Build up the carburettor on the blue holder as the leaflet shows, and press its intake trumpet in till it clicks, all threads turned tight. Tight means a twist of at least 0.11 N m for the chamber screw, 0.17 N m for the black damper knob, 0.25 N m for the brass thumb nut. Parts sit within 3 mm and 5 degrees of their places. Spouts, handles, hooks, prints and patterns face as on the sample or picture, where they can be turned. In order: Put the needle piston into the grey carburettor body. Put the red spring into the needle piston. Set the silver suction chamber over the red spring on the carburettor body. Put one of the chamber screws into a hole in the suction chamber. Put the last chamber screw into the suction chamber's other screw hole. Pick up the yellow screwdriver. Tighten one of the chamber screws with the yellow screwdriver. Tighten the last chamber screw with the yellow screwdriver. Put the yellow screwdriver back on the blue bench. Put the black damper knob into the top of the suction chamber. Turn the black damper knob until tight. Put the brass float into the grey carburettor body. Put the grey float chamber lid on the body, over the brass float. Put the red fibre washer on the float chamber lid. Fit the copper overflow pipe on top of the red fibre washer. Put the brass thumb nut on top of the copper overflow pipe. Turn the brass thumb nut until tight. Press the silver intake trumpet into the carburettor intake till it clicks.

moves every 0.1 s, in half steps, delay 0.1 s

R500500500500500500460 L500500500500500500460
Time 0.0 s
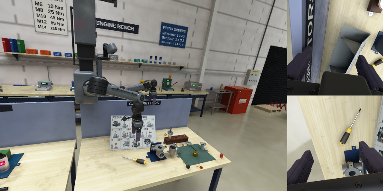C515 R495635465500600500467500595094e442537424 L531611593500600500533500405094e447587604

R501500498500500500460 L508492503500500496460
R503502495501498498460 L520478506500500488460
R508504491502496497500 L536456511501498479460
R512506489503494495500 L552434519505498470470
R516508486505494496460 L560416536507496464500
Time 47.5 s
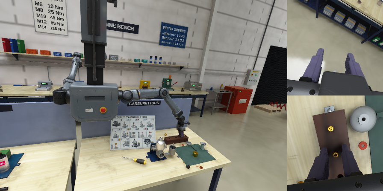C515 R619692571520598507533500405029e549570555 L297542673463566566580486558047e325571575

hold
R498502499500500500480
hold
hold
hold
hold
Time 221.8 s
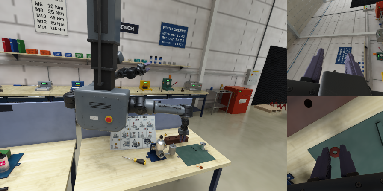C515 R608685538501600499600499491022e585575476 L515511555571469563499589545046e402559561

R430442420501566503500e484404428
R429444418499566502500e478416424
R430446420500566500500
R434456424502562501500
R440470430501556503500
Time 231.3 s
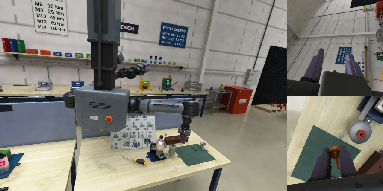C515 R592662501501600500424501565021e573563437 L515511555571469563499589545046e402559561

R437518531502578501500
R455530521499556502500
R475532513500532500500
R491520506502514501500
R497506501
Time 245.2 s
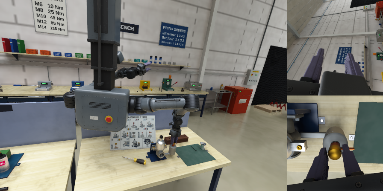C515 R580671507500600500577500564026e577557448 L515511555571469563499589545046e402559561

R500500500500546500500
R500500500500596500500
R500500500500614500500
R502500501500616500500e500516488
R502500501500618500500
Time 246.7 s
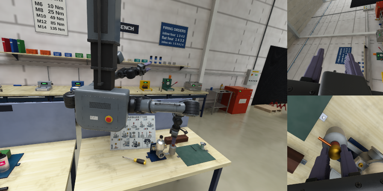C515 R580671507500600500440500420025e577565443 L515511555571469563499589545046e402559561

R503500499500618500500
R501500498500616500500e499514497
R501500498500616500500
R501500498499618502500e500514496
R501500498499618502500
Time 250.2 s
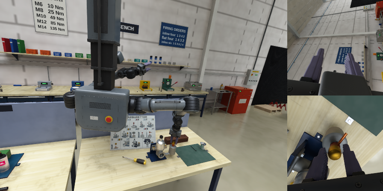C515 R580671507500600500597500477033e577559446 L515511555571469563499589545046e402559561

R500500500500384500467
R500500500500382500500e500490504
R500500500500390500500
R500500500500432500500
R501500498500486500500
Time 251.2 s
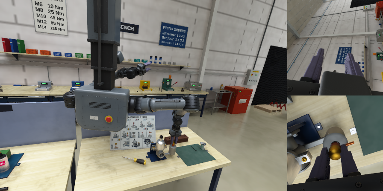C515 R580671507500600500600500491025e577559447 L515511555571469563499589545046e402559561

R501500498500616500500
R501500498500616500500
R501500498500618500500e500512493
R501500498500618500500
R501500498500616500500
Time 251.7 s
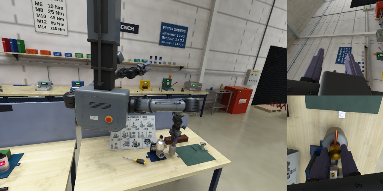C515 R580671507500600500536500407025e577562445 L515511555571469563499589545046e402559561

R501500498500616500500e500514493
R501500498500618500500
R501500498500618500500
R501500498500618500500e499514494
R501500498500618500500
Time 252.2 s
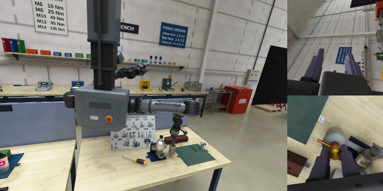C515 R580671507500600500431500427025e577565443 L515511555571469563499589545046e402559561

R501500498500616500500
R501500498500616500500e499512494
R501500498500618500500
R501500498500618500500e499514494
R501500498500618500500
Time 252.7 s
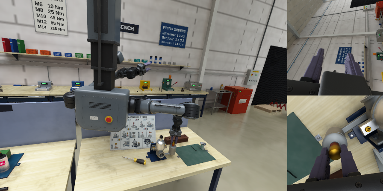C515 R580671507500600500405500530025e576569441 L515511555571469563499589545046e402560561

R501500498500618500500
R503500499500608500500e499514497
R503500499500568500500
hold
hold
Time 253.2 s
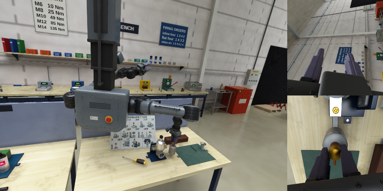C515 R580672507500600500451500587025e576571441 L515511555571469563499589545046e402560561

R501500498500500500500
hold
R503500499500500500510
R503500499500500500508
hold
R503500499500498500500
hold
R500500500
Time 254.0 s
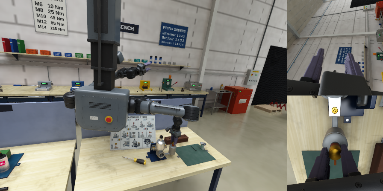C515 R580672506500600500451500587033e576571441 L515511555571469563499589545046e402560561

R497500501500490500500
R499500502500450500500
R502500501500406500500
R500500500500386500500e501492503
R498500499500384500500
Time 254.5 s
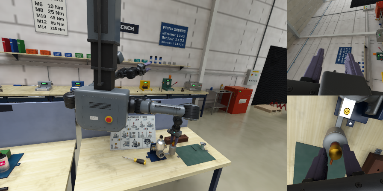C515 R580672506500600500410500544033e576569442 L515511555571469563499589545046e402559561

R499500502500384500500
R500500500500382500500e501490503
R500500500500382500500
R500500500500384500500
R500500500500382500500e500492507
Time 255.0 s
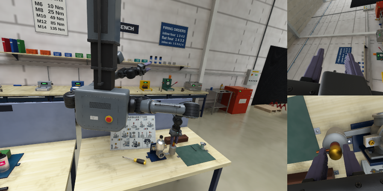C515 R580672506500600500415500448033e577565443 L515511555571469563499589545046e402559561

R500500500500382500500
R500500500500384500500
R500500500500384500500e501490503
R500500500500382500500
R500500500500382500500
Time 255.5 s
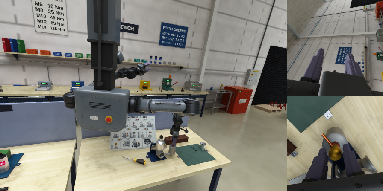C515 R580672507500600500510500400033e577563445 L515511555571469563499589545046e402559561

R500500500500382500500e500490504
R500500500500384500500
R500500500500384500500
R500500500500382500500e500490504
R500498500500382500500
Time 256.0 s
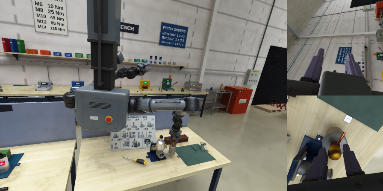C515 R580672507500600500594500466033e577559447 L515511555571469563499589545046e402559561

R500500500500384500467
R500500500500384500500e500492504
R500500500500390500500
R500500500499432502500
R500500500500486500500
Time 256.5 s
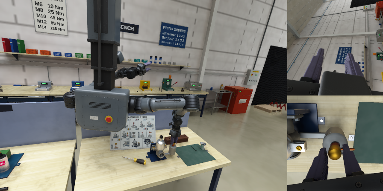C515 R580671507500600500575500566025e577557448 L515511555571469563499589545046e402559561

R500500500500546500500
R500500500500594500500e500512493
R500500500500614500500
R500500500500616500500
R502500501500618500500e501514491
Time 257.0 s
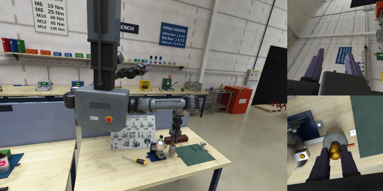C515 R580672507500600500600500503025e577559447 L515511555571469563499589545046e402560561

R502500501500618500500
R502500501500618500500
R502500501500616500500e500512496
R503500499500616500500
R503500499500618500500e499514490
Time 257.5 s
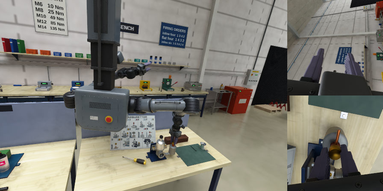C515 R580672507500600500536500407025e577562445 L515511555571469563499589545046e402559561

R503500499500618500500
R503500499500618500500
R503500499500618500500e499514490
R503500499500618500500
R503500499500616500500
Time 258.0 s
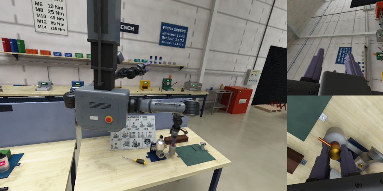C515 R580672507500600500440500420025e577566443 L515511555571469563499589545046e402559561

R503500499498616499500e500512496
R501500498498618499500
R501500498500618500500
R501500498500618500500e499512494
R501500498500618500500
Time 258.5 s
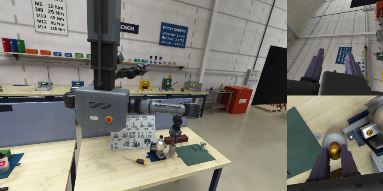C515 R580672507500600500402500519025e577568442 L515511555571469563499589545046e402559561

R501500498500616500500e499514494
R501500498500608500500
R501500498500568500500
hold
R501500498500504500500
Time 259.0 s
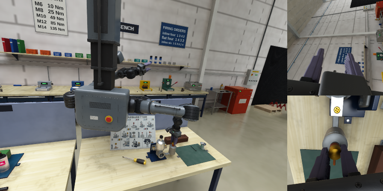C515 R580672507500600500450500587025e576570441 L515511555571469563499589545046e402559561

hold
hold
R501500498500500500510
R501500498500500500508
hold
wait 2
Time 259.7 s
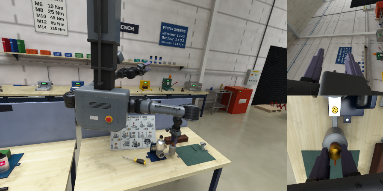C515 R580672506500600500451500587033e576570441 L515511555571469563499589545046e402559561

hold
R499500502500490500500
R499500502500450500500
R500500500500406500500e500496500
R500500500500386500500
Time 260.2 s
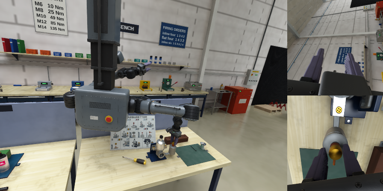C515 R580672507500600500430500571033e576570441 L515511555571469563499589545046e402559561

R500500500500382500500
R500500500500384500500e501490503
R500500500500384500500
R500500500500382500500
R499500502500382500500e501490506
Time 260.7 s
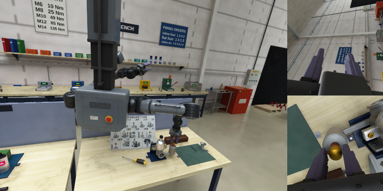C515 R580672506500600500405500468033e577566443 L515511555571469563499589545046e402559561

R499500502500382500500
R500500500500384500500
R501500498500384500500e500488504
R500500500500382500500
R500498500500382500500e500492500
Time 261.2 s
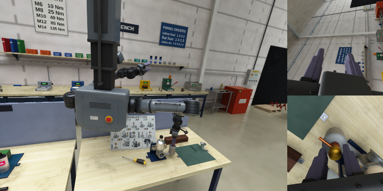C515 R580672507500600500499500400033e577563445 L515511555571469563499589545046e402560561

R500500500500384500500
R500500500500384500500
R500500500500384500500e500490504
R500500500502382501500
R500500500502382501500
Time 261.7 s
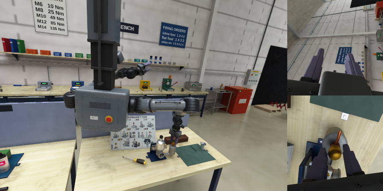C515 R580672507500600500584500445033e577560446 L515511555571469563499589545046e402559561

R500500500500384500500e500490504
R500500500500384500467
R500500500500382500500
R500500500500390500500e500488507
R500500500500432500500
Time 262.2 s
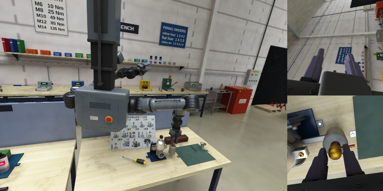C515 R580672507500600500581500559028e577557448 L515511555571469563499589545046e402559561

R500500500500486500500
R500500500500546500500
R500500500500594500500e500512488
R500500500500614500500
R500500500500618500500
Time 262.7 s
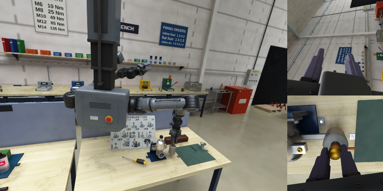C515 R580672507500600500597500525025e577559447 L515511555571469563499589545046e402559561

R502500501500618500500e500514493
R502500501500616500500
R502500501500616500500
R503500499500618500500e500514493
R503500499500618500500
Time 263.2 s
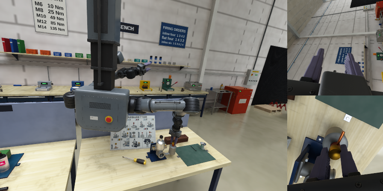C515 R580672507500600500565500424025e577562445 L515511555571469563499589545046e402559561

R503500499500618500500
R503500499500618500500e500514493
R503500499500618500500
R503500499500616500500
R503500499498616499500e500514496
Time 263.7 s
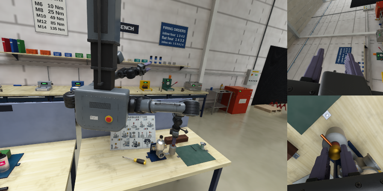C515 R580672507500600500459500409025e577564443 L515511555571469563499589545046e402559561

R503500499498618499500
R501500498500618500500
R501500498500618500500e499512497
R501500498500616500500
R501500498500618500500e499514497
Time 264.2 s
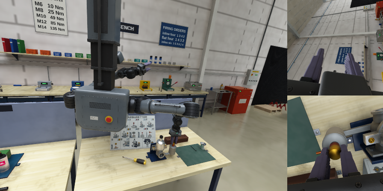C515 R580672507500600500400500508025e577568442 L515511555571469563499589545046e402560561

R501500498500618500500
R501500498500618500500e499514497
R501500498500610500500
R501500498500568500500
hold
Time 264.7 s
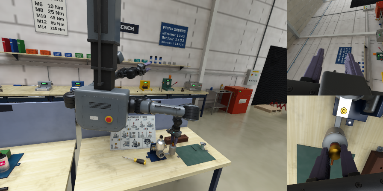C515 R580672507500600500447500585025e576570441 L515511555571469563499589545046e402559561

hold
R501500498500500500500
R501500498500500500510
R501500498500500500508
hold
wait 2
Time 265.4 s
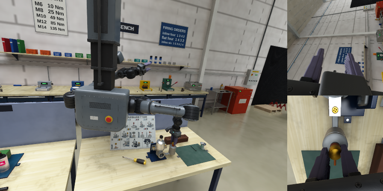C515 R580672506500600500451500587033e576570441 L515511555571469563499589545046e402559561

hold
R499500502500492500500
R499500502500456500500
R500500500500418500500e500496500
R500500500500402500500
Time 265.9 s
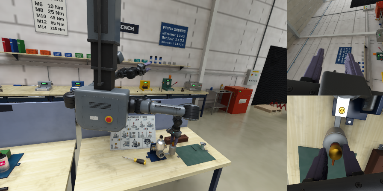C515 R580672507500600500425500566033e576570441 L515511555571469563499589545046e402559561

R500500500500398500500
R500500500500396500500e501492503
R500500500500398500500
R500500500500398500500
R500500500500398500500e500492507
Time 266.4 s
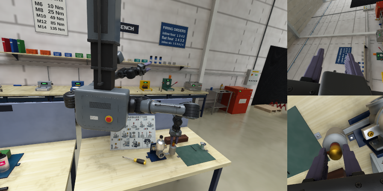C515 R580672506500600500403500475033e577567442 L515511555571469563499589545046e402559561

R499500502500398500500
R500500500500398500468
R500500500500398500500e501494503
R500500500500404500500
R500500500500440500500
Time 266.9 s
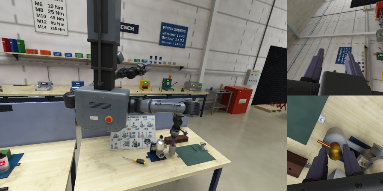C515 R580672507500600500465500406026e577564444 L515511555571469563499589545046e402559561

R500500500500488500500
R500500500500542500500
R500500500500586500500e499510497
R500500500500604500500
R500500500500606500500e500514493
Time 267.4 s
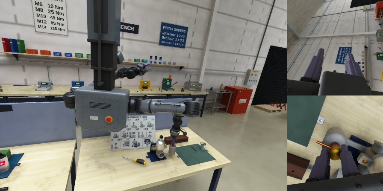C515 R580672507500600500428500431025e577565443 L515511555571469563499589545046e402560561

R500500500500608500500
R500500500500604500500
R500500500500564500500
R502500501500524500500
hold
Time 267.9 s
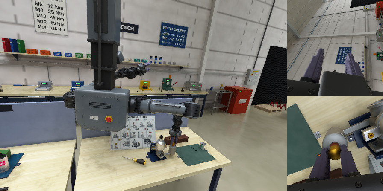C515 R580672507500600500400500491025e577567442 L515511555571469563499589545046e402559561

hold
R500500500500502500513
hold
hold
hold
hold
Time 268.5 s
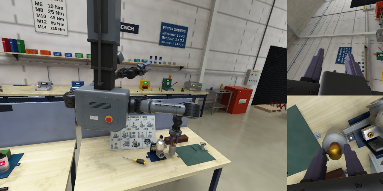C515 R580672507500600500400500492038e577567442 L515511555571469563499589545046e402559561

hold
R500490500
R500480500
R501472498e494500484
R504464500500498500539
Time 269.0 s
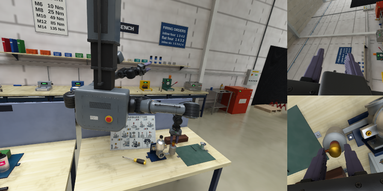C515 R580668507500600500400500493038e576567441 L515511555571469563499589545046e402559561

R521454509502488494500
R543450518503476488500e496472500
R570458528503464481500e500470514
R592470538502452475500e507488519
R607484545502444471500
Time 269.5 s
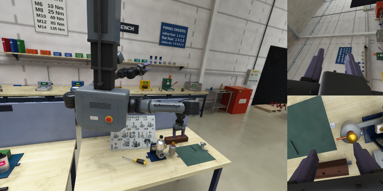C515 R595657512513599504407514466077e576562442 L515511555571469563499589545046e402559561

R614494548500440467500
R617502547495440463500
R618506550492442461500
R616514549490444460500
R614520548485444460500
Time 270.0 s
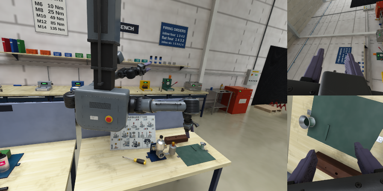C515 R630658526543589514454535419077e580563452 L515511555571469563499589545046e402559561

R613526546483446460500
R610530547481450459500
R609536544479452458500
R606542542478456457500
R603548543475458458500
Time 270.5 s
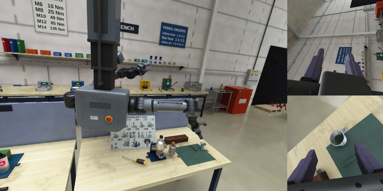C515 R658666537563574521503525403077e584571467 L515511555571469563499589545046e402559561

R595552540476462460500
R581558533477470466500
R562560526482478472500
R537552517490486482500
R517538506494494491500
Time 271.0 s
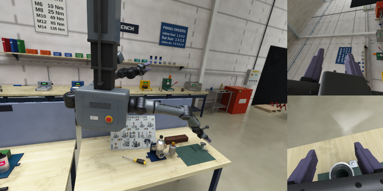C515 R677681545576560526532502405077e584590484 L515511555571469563499589545046e402559561

R508520503498498496500
hold
hold
hold
R500518500
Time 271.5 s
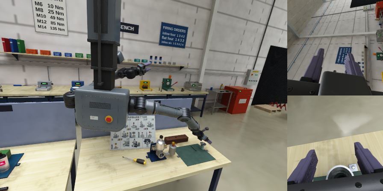C515 R679684546577559526532500405077e583593486 L515511555571469563499589545046e402559561

R500536500
R497550501
R498554499
R500552500
R500544500498500499460
